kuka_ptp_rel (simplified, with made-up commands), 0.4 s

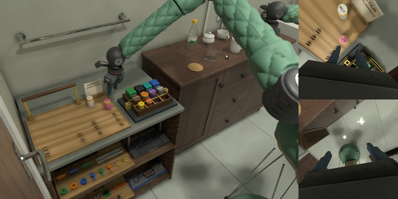R joints 83 44 -78 123 -91 99 -102, 631 -115 1018, 0 0 -100, 0 -100 0, 110. L joints 111 0 125 103 84 46 132, 648 704 870, 11 14 -98, 76 -65 -1, 46. Torso joints 649. Base. Camera -303 789 1609, 73 -22 -65, -26 -96 3

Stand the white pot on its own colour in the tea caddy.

R: PTP_REL {A1 -0.04, A2 0.02, A3 -0.02, A4 0.04, A5 -0.05, A6 -0.03, A7 0.02}
L: PTP_REL {A1 -4.13, A2 6.79, A3 -2.97, A4 -12.07, A5 -3.77, A6 3.67, A7 4.84}
